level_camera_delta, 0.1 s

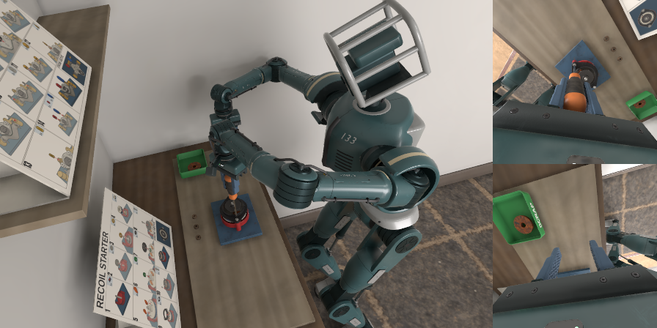R -157 867 1120, -1 100 0, 97 1 25, 55. L -125 793 781, -2 100 -3, -75 1 66, 29. Base. Camera 1030, -6 67 74, 100 10 0

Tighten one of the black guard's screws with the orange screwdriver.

R500500500 L500506500500486500472
